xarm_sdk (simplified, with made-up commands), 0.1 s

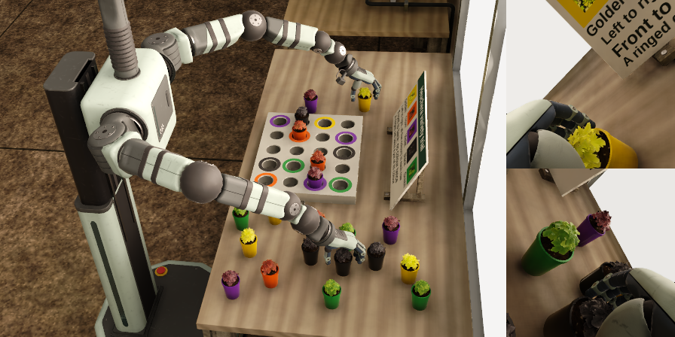R 620 -220 52, 0 -1 -100, 93 38 0, 61, tips 13 2 105, 18 76 105, 3 76 106, -10 77 102. L 644 497 52, 0 0 -100, -97 -26 0, 62, tips 13 -1 105, 18 -76 105, 4 -76 105, -11 -77 102. Base. Camera 692 -1399 1370, -18 74 -65, 98 17 -8
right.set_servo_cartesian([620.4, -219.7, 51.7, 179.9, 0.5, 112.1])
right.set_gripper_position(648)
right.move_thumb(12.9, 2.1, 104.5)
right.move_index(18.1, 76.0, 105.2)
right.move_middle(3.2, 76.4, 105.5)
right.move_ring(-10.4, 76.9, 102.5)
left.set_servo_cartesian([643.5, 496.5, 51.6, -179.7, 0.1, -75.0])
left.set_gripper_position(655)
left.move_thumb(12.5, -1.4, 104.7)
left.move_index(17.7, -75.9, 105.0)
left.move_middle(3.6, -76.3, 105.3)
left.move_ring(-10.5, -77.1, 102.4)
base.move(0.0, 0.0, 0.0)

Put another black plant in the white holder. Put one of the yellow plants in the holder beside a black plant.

right.set_servo_cartesian([620.7, -220.1, 49.9, 179.9, 0.5, 112.1])
right.set_gripper_position(448)
right.move_thumb(12.9, 12.7, 104.5)
right.move_index(18.1, 65.4, 105.2)
right.move_middle(3.2, 65.7, 105.5)
right.move_ring(-10.4, 67.3, 102.5)
left.set_servo_cartesian([643.4, 496.4, 50.5, -179.7, 0.1, -75.0])
left.set_gripper_position(457)
left.move_thumb(12.5, -11.6, 104.7)
left.move_index(17.7, -64.9, 105.0)
left.move_middle(3.6, -65.7, 105.3)
left.move_ring(-10.5, -67.5, 102.4)
